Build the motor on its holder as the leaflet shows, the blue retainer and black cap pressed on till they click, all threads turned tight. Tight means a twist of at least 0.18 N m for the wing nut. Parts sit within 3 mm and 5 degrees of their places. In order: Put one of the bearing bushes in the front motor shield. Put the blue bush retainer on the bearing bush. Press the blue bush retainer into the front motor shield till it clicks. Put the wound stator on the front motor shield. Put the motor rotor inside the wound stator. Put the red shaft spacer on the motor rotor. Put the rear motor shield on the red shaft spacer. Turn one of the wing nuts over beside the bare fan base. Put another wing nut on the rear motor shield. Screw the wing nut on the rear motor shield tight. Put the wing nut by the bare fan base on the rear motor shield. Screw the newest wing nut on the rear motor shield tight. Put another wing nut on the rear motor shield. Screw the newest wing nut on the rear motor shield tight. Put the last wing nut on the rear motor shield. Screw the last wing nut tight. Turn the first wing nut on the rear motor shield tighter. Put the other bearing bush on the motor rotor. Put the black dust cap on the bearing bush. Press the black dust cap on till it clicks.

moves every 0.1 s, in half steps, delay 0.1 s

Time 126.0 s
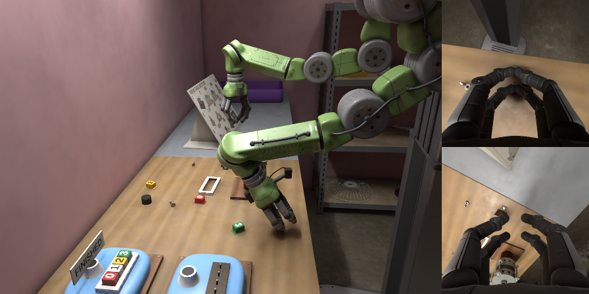C522 R508596565500600500594500535019t519483646i518518646m482518647r482482647e579544537 L536631441554584499497500400000t518505646i518492646m482493647r482507647e575553431

Lt500498499
L506502499500500500500
L508504499500500510500
L513506500501500521500
L516506500501502527500r500492497
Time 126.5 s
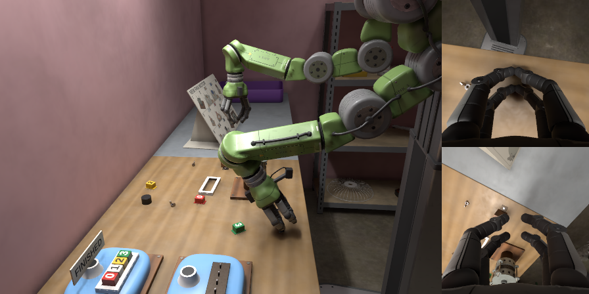C522 R508596565500600500594500535019t519483646i518518646m482518647r482482647e579544537 L536631441552585498497500400000t518505646i518492646m482493647r482507647e577554431

L517506498501500527500
L514506499501500524500m500508498
L513506497500500518500
L511504499501500511500m500508497
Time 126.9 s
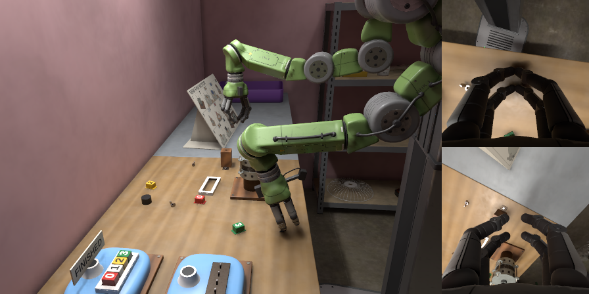C522 R508596565500600500594500535019t519483646i518518646m482518647r482482647e579544537 L538632441535594499497500400000t518505646i518492646m482493647r482507647e590555428

L511504499
L510504498
L511504499
L511504499
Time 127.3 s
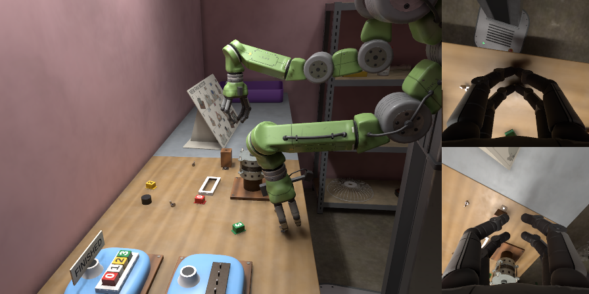C522 R508596565500600500594500535019t519483646i518518646m482518647r482482647e579544537 L539632441529596499497500400000t518505646i518492646m482493647r482507647e595556427

L511504499
L511504499
L511504499
L513504497
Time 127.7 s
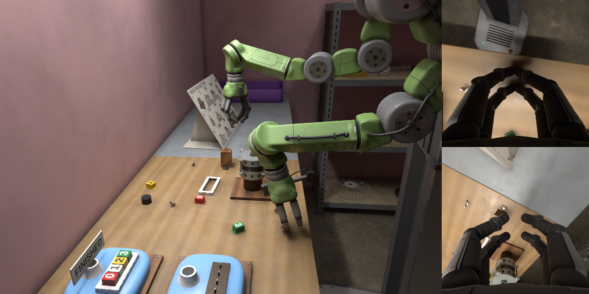C522 R508596565500600500594500535019t519483646i518518646m482518647r482482647e579544537 L540632441529596499497500400000t518505646i518492646m482493647r482507647e596555427

L514504499
L513502500500500497500
L511500499499500494500
hold
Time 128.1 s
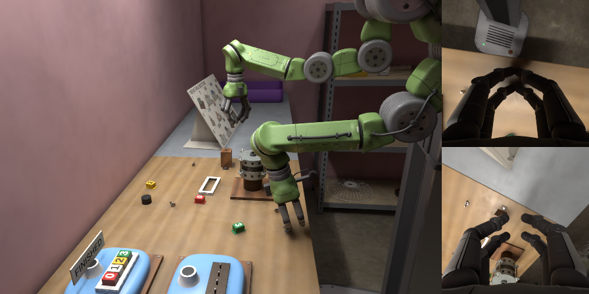C522 R508596565500600500594500535019t519483646i518518646m482518647r482482647e579544537 L542632441529596499497500400000t518505646i518492646m482493647r482507647e597555427

Le499512502
Re499504502 L501498498500500497500i500503499e500520500
L500490500499500489500t500503499i500499499m500503498r500497498
L497478500499500479500t500513500i500490500m500492499r500508499
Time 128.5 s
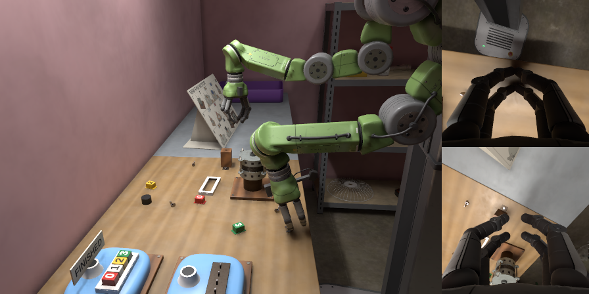C522 R508596565500600500594500535019t519483646i518518646m482518647r482482647e579545537 L543632441532595499497500400000t518505646i518492646m482493647r482507647e597557427

L493470499499500473500t500519501i500483501m500484500r500516500
L490468500500500472500t500517501i500484501m500483500r500516500
L492478501500500482500t500509500
L497490500499500492500i500496500
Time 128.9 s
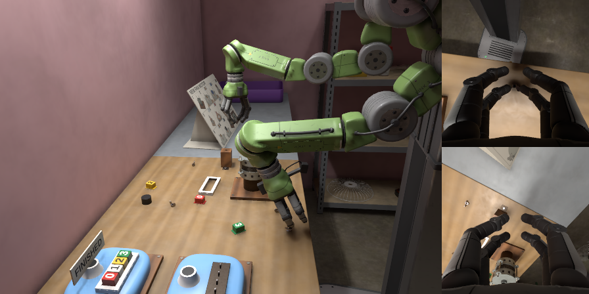C522 R508596565500600500594500535019t519483646i518518646m482518647r482482647e579545537 L542626441547588498497500400028t518522647i518479647m482482647r482518647e586554429

Li500499500m500498500
Lt500499500r500501500
L503500500i500502500m500502500r500497500
L504506501501500493500t500496500i500505500m500505500r500495500
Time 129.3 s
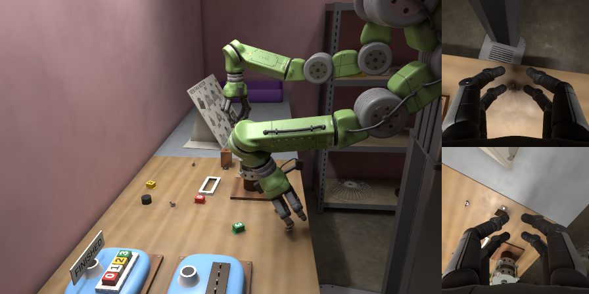C522 R508596565500600500594500535019t519483646i518518646m482518647r482482647e579545537 L542625441551586498497500400035t518525646i518475647m482476647r482523647e584553429

L506512502500500484500t500496500i500505500r500495500
L504516501500500484500t500496500i500505500m500505500r500495500
L504516501499500489500t500496500i500505500m500505500r500495500
L506514499499500494500t500496500i500505500m500505500r500495500
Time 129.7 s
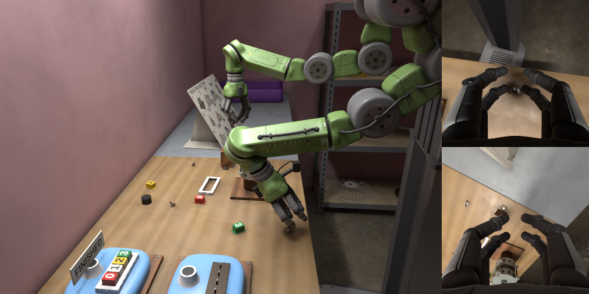C522 R508596565500600500594500535019t519483646i518518646m482518647r482482647e579545537 L542627441558582498497500400025t518521646i518480647m482481647r482518647e579553430

L504510498t500496500i500505500m500505500r500495500
L503506500t500496500i500505500m500505500r500495500
L503504500t500496500i500505500m500505500r500494500
Lt500496500i500506500m500505500r500494500
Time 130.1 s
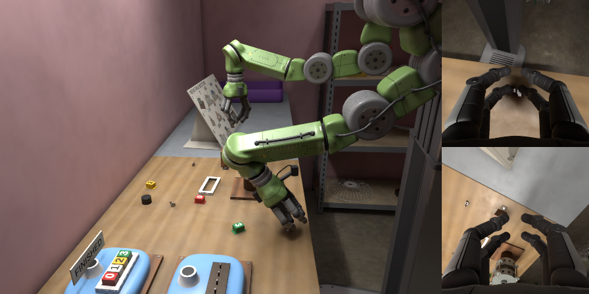C522 R508596565500600500594500535019t519483646i518518646m482518647r482482647e579545537 L543630441560580498497500400015t518516646i518485647m482486647r482513647e577554430

Lt500496501i500506500m500505500r500494500
Lt500496501i500506500m500505500r500495500
Lt500495500i500506500m500505500
Lt500494500
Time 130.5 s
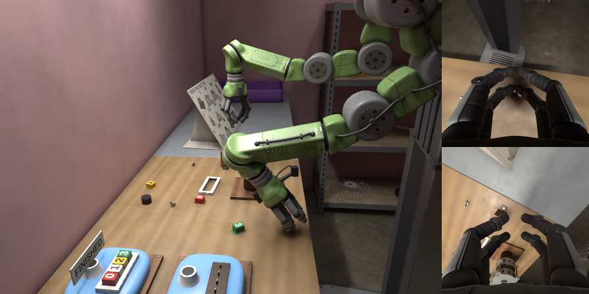C522 R508596565500600500594500535019t519483646i518518646m482518647r482482647e579545537 L543630441560580498497500400003t518511647i518492647m482492647r482506647e578555431

Lt500497499i500503499m500504498r500495498
Lt500494497i500509495m500510495r500490495
L500502500t501495498i500507497m500508497r500492497
L498504499501500498500r500493497
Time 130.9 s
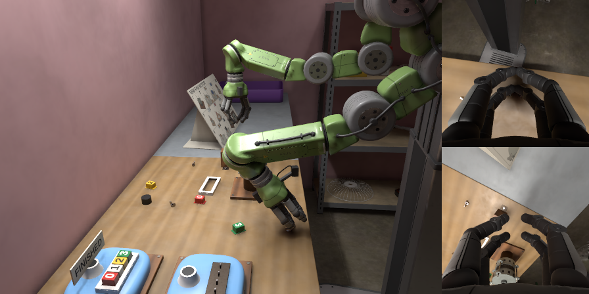C522 R508596565500600500594500535019t519483646i518518646m482518647r482482647e579545537 L543630441560580498497500400000t518507647i518495647m482493647r482506647e578555430

L500506497
L501504498t500496498m500507497
L504502501r500494497
L507500501m500505497
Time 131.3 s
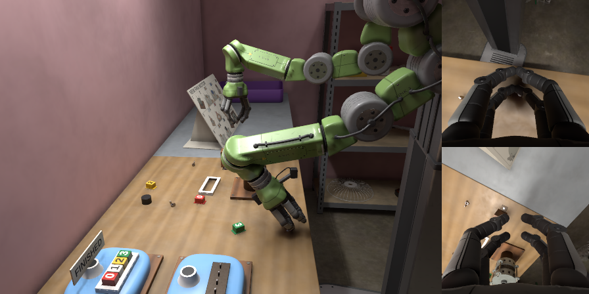C522 R508596565500600500594500535019t519483646i518518646m482518647r482482647e579545537 L543631441560580498497500400000t519507647i518495647m482494647r482505647e577555431

L508500499t500497498r500495497
L510500498i500506497
L510502498m500505497r500493497
L508502499r500493498
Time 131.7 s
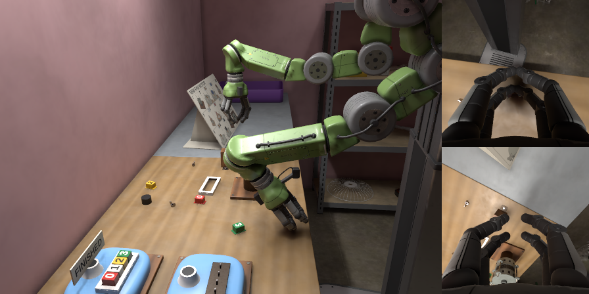C522 R508596565500600500594500535019t519483646i518518646m482518647r482482647e579545537 L544631441560580498497500400000t518507647i518495647m482494647r482506647e578555430

L508502499i500505498m500505498r500494498
L508502499
L508502499r500496498
L508500499
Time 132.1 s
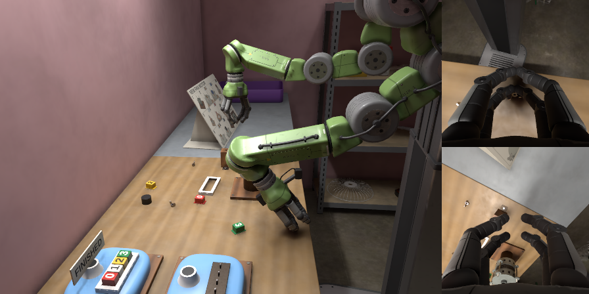C522 R508596565500600500594500535019t519483646i518518646m482518647r482482647e579545537 L545632441560580498497500400000t518508646i518495647m482493647r482505647e579556430

L510500500i500504498
L510500500t500497499m500505498r500496498
L510500498
L510498498r500496498
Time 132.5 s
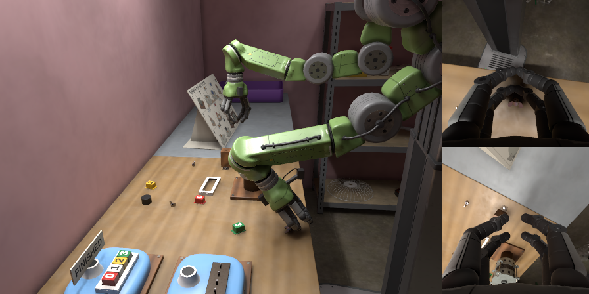C522 R508596565500600500594500535019t519483646i518518646m482518647r482482647e579545537 L547632441560580498497500400000t518508647i518495647m482493647r482506647e581556430

L508492499500500497500t500497498
L506484499m500504498r500497498
L500478500499500494500t500502499i500499499m500499499r500502499e485478503
L496476499499500492500t500511500i500488500m500488500r500512500
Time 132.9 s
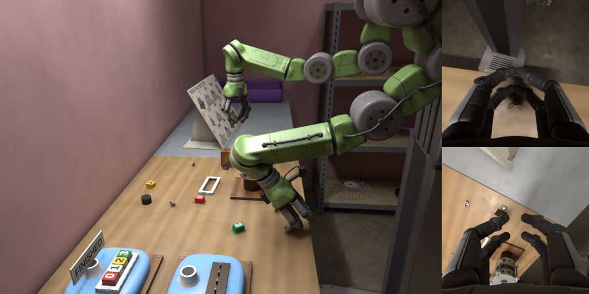C522 R508596565500600500594500535019t519483646i518518646m482518647r482482647e579545537 L548630441561579498497500400000t518508646i518495646m482493646r482506646e582555430

L492474501500500490500t500517500i500480500m500481500r500520500
L490478500500500490500m500482501
L492484501m500489500
Lm500496500r500504500
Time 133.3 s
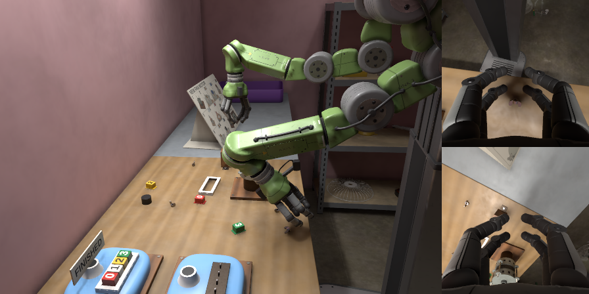C522 R508596565500600500594500535019t519483646i518518646m482518647r482482647e579544537 L546625441567575498497500400031t518524646i518478646m482476647r482524646e576550431

L503498500
Lm500501500r500499500e492492501
hold
Lt500499500i500501500
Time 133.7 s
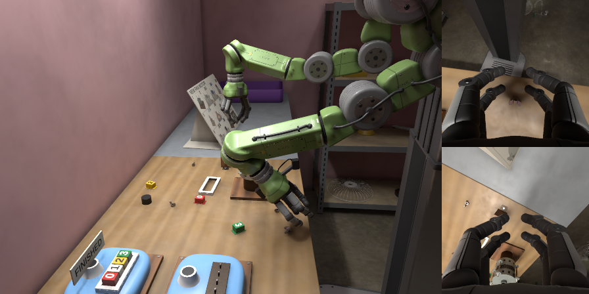C522 R508596565500600500594500535019t519483646i518518646m482518647r482482647e579544537 L546624441567574498497500400034t518525646i518475646m482474647r482525646e575549431

Lm500501500
L494502498499506502500t500496500i500504500m500505500r500496500
L487506494499514504500i500504500
L483510496501512506500t500496500i500504500m500505500r500496500
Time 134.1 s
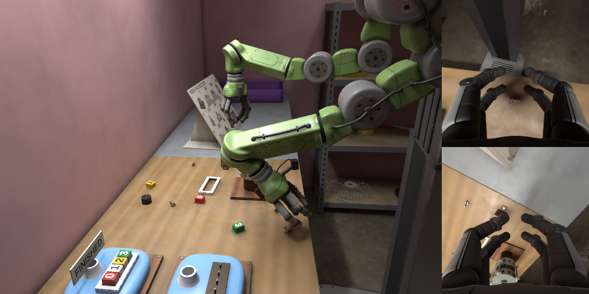C522 R508596565500600500594500535019t519483646i518518646m482518647r482482647e579544537 L545625441566575496494500400030t518523646i518477646m482477647r482523646e575548431

L483512499501504508500t500497500i500504500m500505500r500496500
L484510500501500508500t500496500i500504500m500505500r500496500
L487510500499500507500i500504500m500505500r500496500
L492510501501500506500t500497500i500504500m500505500r500496500
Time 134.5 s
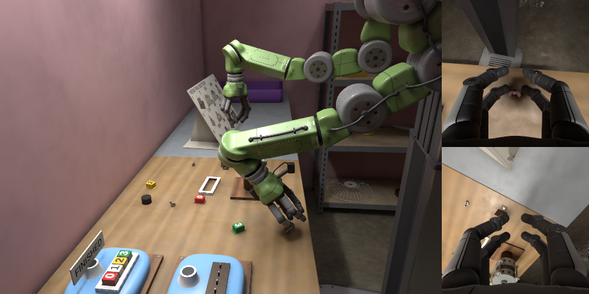C522 R508596565500600500594500535019t519483646i518518646m482518647r482482647e579544537 L541627440562578494490500400021t518518646i518482646m482483647r482519646e573551431

L494510501501500506500t500497500i500504500m500505500r500496500
L497506500t500497500i500504500m500505500r500496500
L500504500t500497501i500504500m500505500r500496500
L501504498t500497501i500504500m500505500r500496500
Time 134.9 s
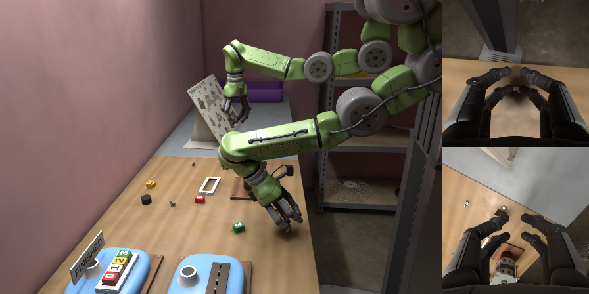C522 R508596565500600500594500535019t519483646i518518646m482518647r482482647e579544537 L540629441560580494490500400013t518515646i518486646m482488647r482514646e574552431

Lt500496500i500505500m500505500r500496500
L503504500t500495500i500505500m500505500r500496500
L503504500t500495500i500505500m500504500r500496500
L506504499t500495500i500505500r500496500
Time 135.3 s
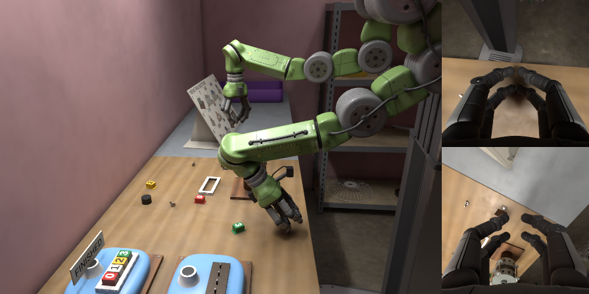C522 R508596565500600500594500535019t519483646i518518646m482518647r482482647e579544537 L540630441560580494490500400002t518510647i518491647m482494647r482510646e574553431

L506502499t500495500i500504500r500495500
L507500498t500498499i500502499m500503499r500498499
L507498498t500496498i500506497m500507497r500494497
L508498499t500495498i500507497r500494497
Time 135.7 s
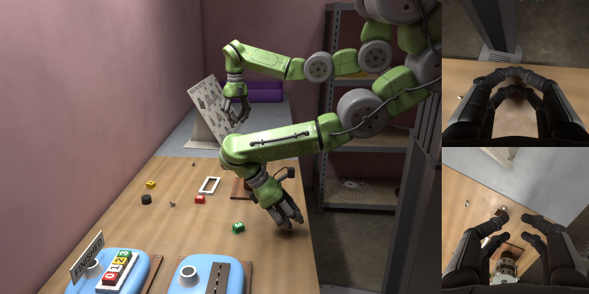C522 R508596565500600500594500535019t519483646i518518646m482518647r482482647e579544537 L541631441560580494490500400000t518507647i518493647m482494647r482508647e574553431

L508498499
Lm500508497r500494498
Lt500496498
Lm500506497
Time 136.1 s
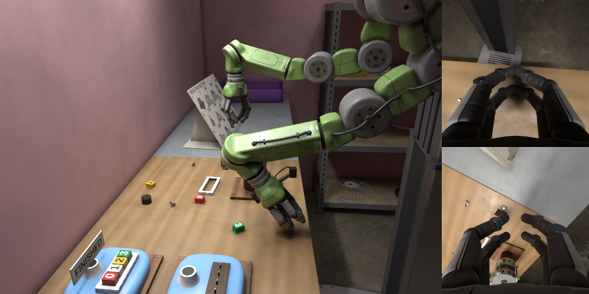C522 R508596565500600500594500535019t519483646i518518646m482518647r482482647e579544537 L542630440560580494490500400000t518506647i518494647m482495647r482508646e575553431

Lm500507497
hold
L503496500t500497498
L503494503503502500500i500506497
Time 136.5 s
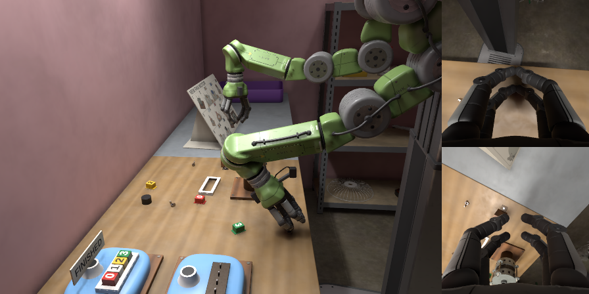C522 R508596565500600500594500535019t519483646i518518646m482518647r482482647e579544537 L542630440560580494490500400000t518506647i518494647m482496647r482508647e575553431

L507494501i500505498m500505498r500494498
L511498499
L511500499
Lm500505497r500495497
